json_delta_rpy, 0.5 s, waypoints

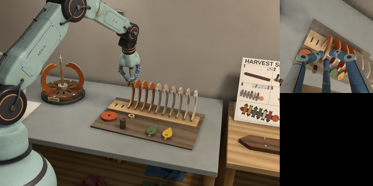R 600 -233 176, 21 -2 -98, -8 -100 0, 16, tips 0 -16 146, 15 9 146, -14 8 146. Base. Camera -773 -615 831, 87 21 -45, 25 -97 3

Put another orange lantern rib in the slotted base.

{"arm": {"position": {"x": -0.2, "y": 0.0, "z": -6.9}, "rotation": {"roll": 0.0, "pitch": -0.1, "yaw": 0.0}, "grip": 0.13, "thumb": {"thumb_x": 0.0, "thumb_y": -1.3, "thumb_z": 0.5}, "index": {"index_x": 0.4, "index_y": 0.1, "index_z": 0.3}, "middle": {"middle_x": -2.0, "middle_y": 1.2, "middle_z": 0.8}}}
